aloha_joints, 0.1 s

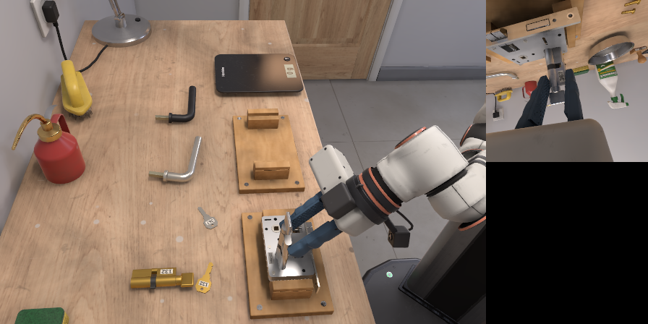R joints 10 -3 106 -27 -80 33, 495 -293 122, 55 -41 -73, 61 79 2, 32. Torso joints 879. Camera 788 -169 616, -54 -42 -73, -65 76 4
[0.180, -0.057, 1.845, -0.480, -1.388, 0.584, 0.34, 0.879]

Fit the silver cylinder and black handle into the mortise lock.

[0.177, -0.058, 1.845, -0.481, -1.390, 0.583, 0.00, 0.879]
